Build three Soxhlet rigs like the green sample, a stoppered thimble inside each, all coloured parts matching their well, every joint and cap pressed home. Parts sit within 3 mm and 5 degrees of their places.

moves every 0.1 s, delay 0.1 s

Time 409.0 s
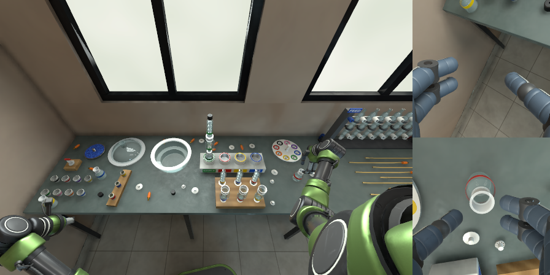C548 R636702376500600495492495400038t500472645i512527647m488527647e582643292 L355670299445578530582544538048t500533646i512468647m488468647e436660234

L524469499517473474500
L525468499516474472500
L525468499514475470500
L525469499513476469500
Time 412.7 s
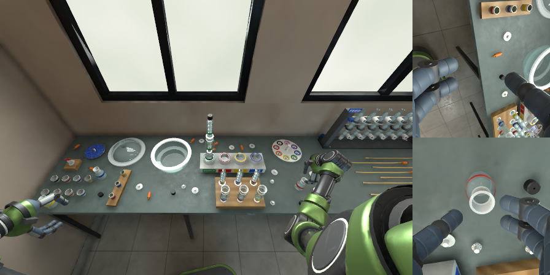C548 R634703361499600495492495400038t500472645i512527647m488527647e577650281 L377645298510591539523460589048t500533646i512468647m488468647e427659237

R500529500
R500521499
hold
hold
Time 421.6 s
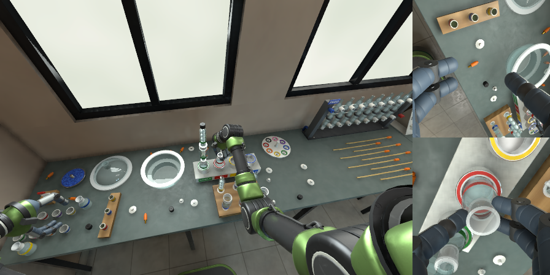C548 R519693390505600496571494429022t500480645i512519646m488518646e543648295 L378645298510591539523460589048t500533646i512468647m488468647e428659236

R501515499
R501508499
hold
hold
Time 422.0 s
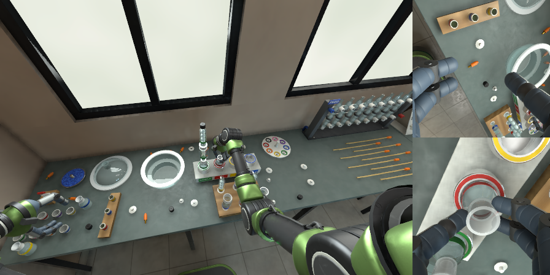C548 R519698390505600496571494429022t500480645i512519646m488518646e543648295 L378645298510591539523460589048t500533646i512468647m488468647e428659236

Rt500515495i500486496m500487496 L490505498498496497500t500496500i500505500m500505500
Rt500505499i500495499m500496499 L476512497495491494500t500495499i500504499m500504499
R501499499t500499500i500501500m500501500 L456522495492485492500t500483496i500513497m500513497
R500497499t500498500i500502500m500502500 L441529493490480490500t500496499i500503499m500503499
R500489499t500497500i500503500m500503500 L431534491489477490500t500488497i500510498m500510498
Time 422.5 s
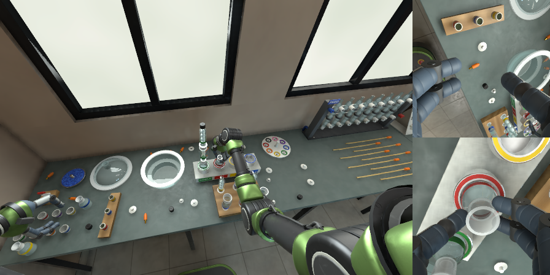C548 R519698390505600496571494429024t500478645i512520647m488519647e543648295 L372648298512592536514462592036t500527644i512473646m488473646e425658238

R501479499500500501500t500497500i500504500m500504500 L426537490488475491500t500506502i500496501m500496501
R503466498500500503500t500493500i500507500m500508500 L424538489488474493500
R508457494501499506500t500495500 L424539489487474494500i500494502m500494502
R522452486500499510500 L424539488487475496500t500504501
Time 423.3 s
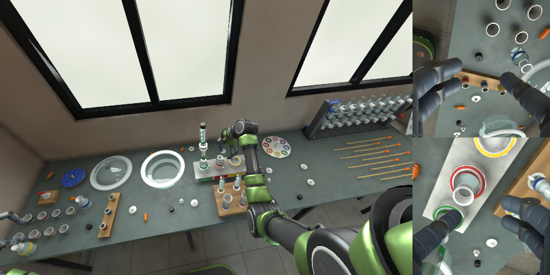C548 R528678384492600497571504430040t500471645i512528647m488528647e549650291 L325673292514597518461489591039t500528646i512473647m488473647e402650243

R565465452503502512500 L432548488485480505500
R565468451505503510500 L444551490486483506500
R565469450506504509500 L457552492487487506500
R565470450507505507500 L475546495490492506500
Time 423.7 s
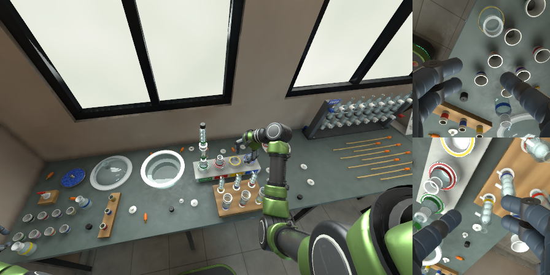C548 R547666370478598502568517429040t500471645i512528647m488528647e557654281 L303688288508600505442501581039t500529646i512473647m488473647e390643246

R565470449508506505500 L488536497
R565469448510508503500 L497522499497498503500
R564470448511509501500
R560471450512510500500
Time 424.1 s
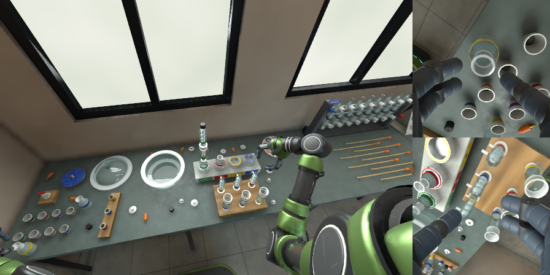C548 R567656354472595512562528427040t500471645i512528647m488528647e561657271 L296701287504600497436505577039t500529646i512473647m488473647e387640249

R555474454512510499500
R545479462511510499500
R534484470509508499500
R521490481506505499500
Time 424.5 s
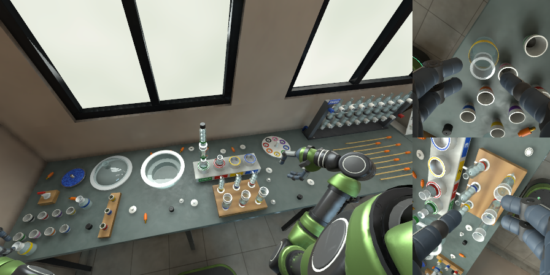C548 R584648340475593528554538425040t500471645i512528647m488528647e563658263 L296702287504600497436505576039t500529646i512473647m488473647e387640249

hold
hold
hold
hold
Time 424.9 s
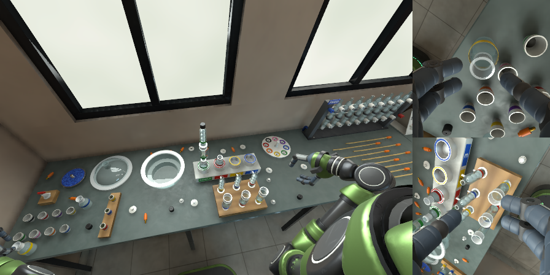C548 R589645336477591534551541425040t500471645i512528647m488528647e562658261 L296702288503600496436505576039t500529646i512473647m488473647e387640249

L501499499
hold
R502501499 L502498499
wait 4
L501510502
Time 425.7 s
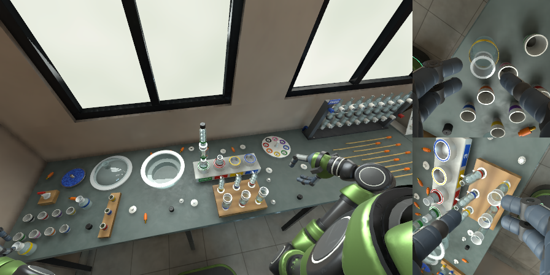C548 R589645336477591534551541425040t500471645i512528647m488528647e562658261 L296701287503600496436505576039t500529646i512473647m488473647e388641249

L501520504
L501528504
L501528502
L501521500
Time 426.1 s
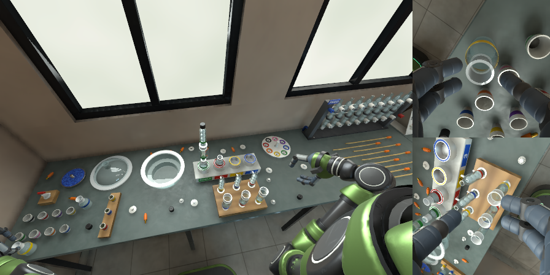C548 R589645336477591534551541425040t500471645i512528647m488528647e562658261 L296708289504600496436505576039t500529646i512473647m488473647e387640250

hold
hold
hold
hold
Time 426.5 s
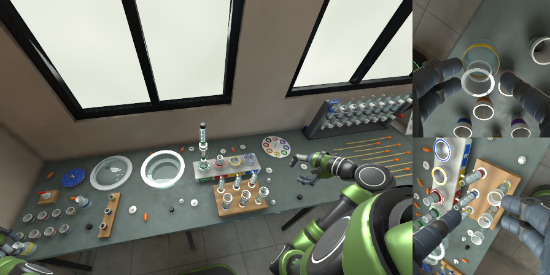C548 R589645336477591534551541425040t500471645i512528647m488528647e562658261 L296712289503600497436505576039t500529646i512473647m488473647e386639250

Lt500496500i500505500m500505500
Lt500495500
Lt500495500i500505500m500505500
Lt500495500i500505500m500505500
Lt500495500i500505500m500505500
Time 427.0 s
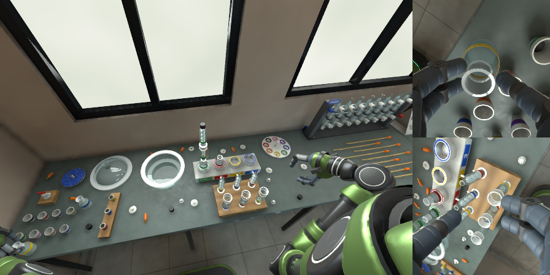C548 R589645336477591534551541425040t500471645i512528647m488528647e562658261 L296712289503600496436505576029t500524646i512477647m488477647e386639250

Lt500495500i500506500m500505500
Lt500496499i500503499m500503499
Lt500488495i500509496m500509496
Lt500481491i500515494m500515494
Lt500479491i500517494m500516494
L501497500499501500500i500517494m500516494
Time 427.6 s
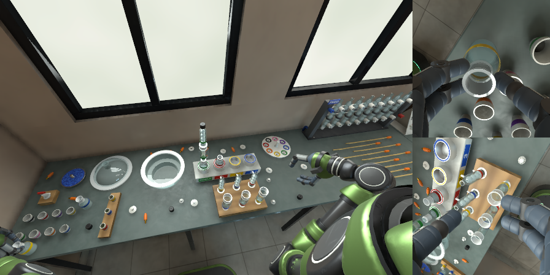C548 R589645336477591534551541425040t500471645i512528647m488528647e562658261 L296712289503600496436505576023t500520645i512480646m488481646e386639250

L501487500498502500500
L503475501497504500500
L512462507495507498500
L524455515494510496500t500487495i500513495m500512496
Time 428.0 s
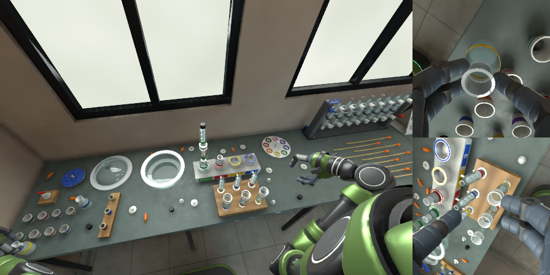C548 R589645336477591534551541425040t500471645i512528647m488528647e563658261 L296709289503600495437506577022t500519644i512480646m488481646e386639250

L540455526495512495500t500487496i500513496
L553459535497513495500t500485495i500515495m500513496
L562465541499514496500t500483493i500516494m500515495
L567469544501514497500t500480492i500517494m500516495
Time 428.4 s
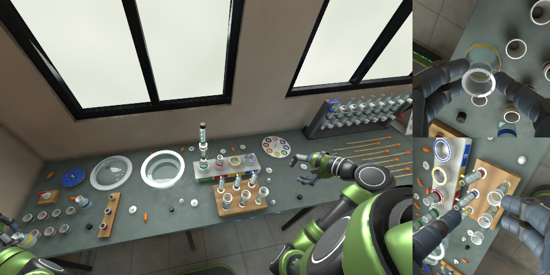C548 R589645336477591534551541425040t500471645i512528647m488528647e563658261 L306696295506599489447513584023t500520645i512480646m488481646e392642253

L569473545502515497500
L570475544502515498500m500516494
L570476544502515498500t500481492
L571476544502515499500
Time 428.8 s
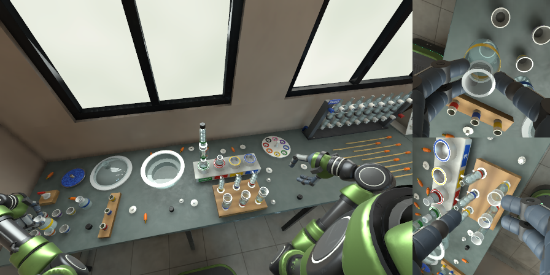C548 R589645336477591534551541425040t500471645i512528647m488528647e562658260 L327687309507599489461513591022t500520645i512480646m488481646e402648255

L571475543503515500500
L571476542503515500500
L568476539504514501500
L564478536504513501500
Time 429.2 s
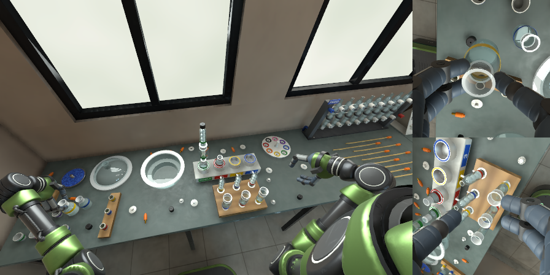C548 R589645336477591534551541425040t500471645i512528647m488528647e562658260 L349680323505599490477511597022t500520644i512480646m488481646e412651257

L553481529504511502500
L541486522504508502500
L525491513503505502500
R500499499
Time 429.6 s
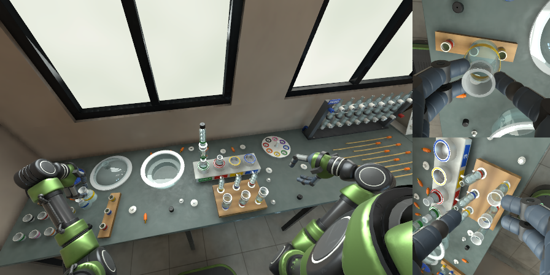C548 R589646335477591534551541425040t500471645i512528647m488528647e562658260 L367673333501600494489506599022t500520644i512480646m488481646e418653259

hold
L501499499
hold
hold
B500498496
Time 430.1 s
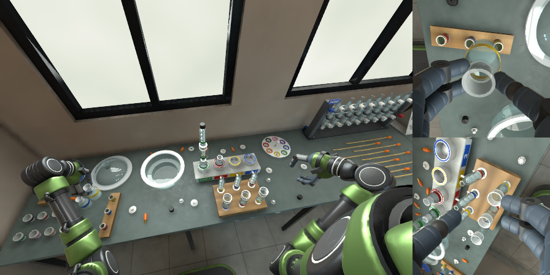C548 R589645336477591534551541425040t500471645i512528647m488528647e562658260 L371672335500600495491505600022t500520644i512480646m488481646e420653259

B498493484
B496486466
B494479450
B493474438
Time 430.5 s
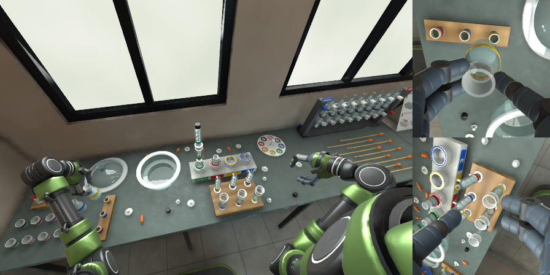C548 R590645335477591534552541425040t500471645i512528647m488528647e564658260 L371673335501600495491505600022t500520644i512480646m488481646e422653258

Lt500487496i500513496m500511496 B491471431
B491471430
B492474435
L498499498500500500500 B493478445
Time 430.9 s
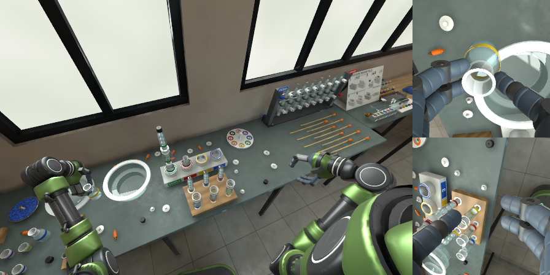C548 R589646335477591534551541425040t500471645i512528647m488528647e562658260 L370672334500600495491505600022t500520645i512480646m488481646e419653258

B495484459
B497491477
L497501499
hold
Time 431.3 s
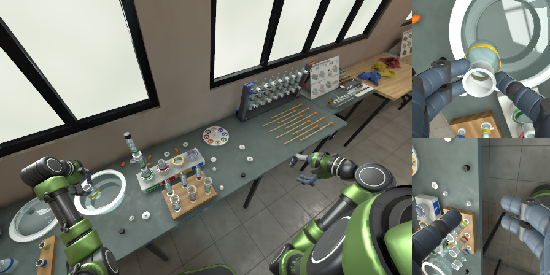C548 R588646336476591534551541425040t500471645i512528647m488528647e561658261 L370672335500600495491505599023t500520645i512480646m488481646e418653259

hold
hold
hold
hold
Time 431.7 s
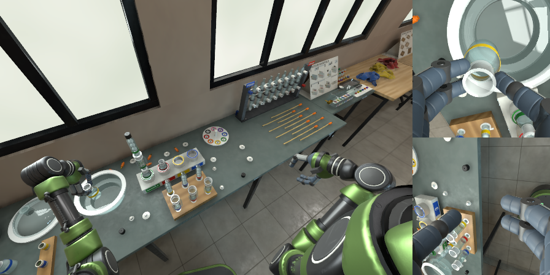C548 R589645336477591534551541425040t500471645i512528647m488528647e563658260 L371673335500600495491505599023t500520645i512480646m488481646e421653259

L513497501501503503500
L526496503502507505500
L546495507503513507500
L563493510504517508500
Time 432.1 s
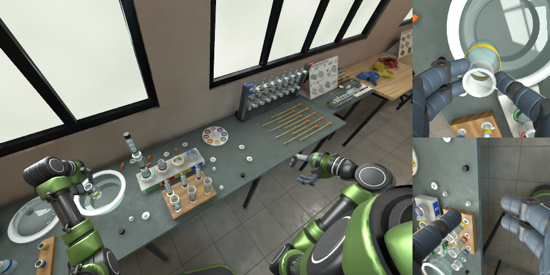C548 R589645336477591534551541425040t500471645i512528647m488528647e562658260 L373672335498600496494504600023t500520645i512480646m488481646e421654258

L576492513505520508500
L583492514506522508500t500485494i500513495
L584493517506523507500t500483493i500515494m500513495
L583495520506523507500t500481493i500516494m500515495
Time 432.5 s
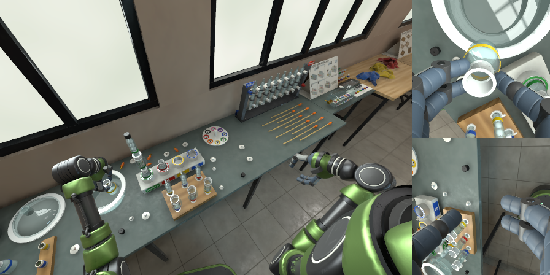C548 R589645336477591534551541425040t500471645i512528647m488528647e562658260 L394670339488599502513500599022t500520645i512480646m488481646e431657253

L581497526505521507500t500481492i500517493m500516494
L579499531505519507500
L575500539504517507500
L570502546503516506500
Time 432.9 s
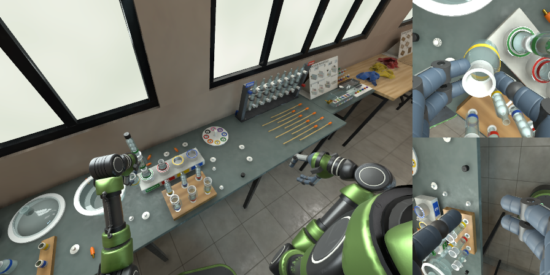C548 R589645336477591534551541425040t500471645i512528647m488528647e562658261 L420669347481598511537497593022t500520645i512480646m488481646e438658251

L562503556500513503500
L554505563497509498500
L546506570494505493500
L539508573492503489500
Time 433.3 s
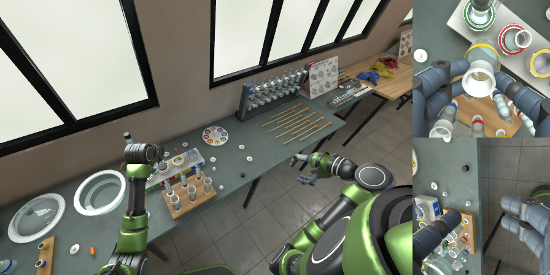C548 R589645336477591534551541425040t500471645i512528647m488528647e562658261 L441670363479597515550498586022t500520645i512480646m488481646e442654262

L532511572490501488500
L526515566490499488500
L520522553491497490500
L514527539492496491500
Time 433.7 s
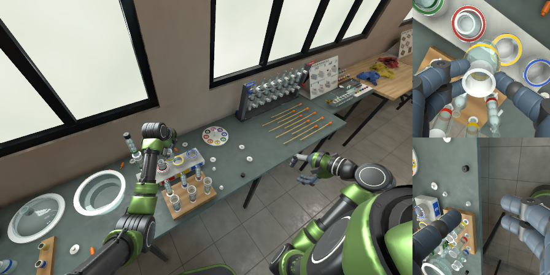C548 R589646335477591534551541425040t500471645i512528647m488528647e562658260 L453674385489599504552502585022t500520645i512480646m488481646e445642285

L507529523
L502527511497498496500
L499519503
hold
